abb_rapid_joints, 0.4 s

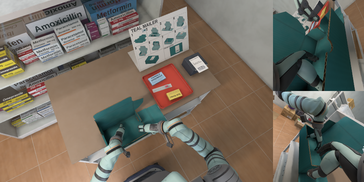R joints 15 28 -10 136 75 -98 20, 395 -129 808, 10 14 -99, 62 77 17, 55, tips 13 6 104, 18 73 105, 3 73 105. L joints 34 15 -39 111 38 -94 38, 462 6 733, 13 11 -99, -74 67 -3, 81, tips 14 10 102, 18 -85 105, 3 -90 105. Torso joints 172. Base. Camera 258 2 1719, 38 -20 -91, -46 -89 0
T_ROB_R: MoveAbsJ [15.2,28.0,-10.3,136.3,75.1,-97.9,19.9], vmax, fine, tool0;
T_ROB_R: g_MoveTo 54.9;
T_ROB_R: Set_thumb [12.5,5.6,104.3];
T_ROB_R: Set_index [17.8,73.2,105.4];
T_ROB_R: Set_middle [3.0,73.0,105.0];
T_ROB_L: MoveAbsJ [33.8,15.0,-39.0,110.7,38.2,-94.5,37.9], vmax, fine, tool0;
T_ROB_L: g_MoveTo 80.6;
T_ROB_L: Set_thumb [13.6,10.5,101.5];
T_ROB_L: Set_index [17.6,-85.3,105.1];
T_ROB_L: Set_middle [3.4,-89.9,105.5];
Set_torso [172.2];
Set_base [0.0,0.0,0.0];

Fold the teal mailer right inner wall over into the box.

T_ROB_R: MoveAbsJ [-1.4,30.0,7.3,134.8,94.5,-82.8,-11.9], vmax, fine, tool0;
T_ROB_R: g_MoveTo 60.7;
T_ROB_R: Set_thumb [12.5,2.6,104.3];
T_ROB_R: Set_index [17.8,76.2,105.4];
T_ROB_R: Set_middle [3.0,76.0,105.0];
T_ROB_L: MoveAbsJ [33.6,15.4,-39.5,109.3,37.4,-92.9,37.2], vmax, fine, tool0;
T_ROB_L: g_MoveTo 70.6;
T_ROB_L: Set_thumb [15.7,4.5,103.6];
T_ROB_L: Set_index [19.2,-74.0,107.2];
T_ROB_L: Set_middle [3.1,-90.2,105.5];
Set_torso [171.4];
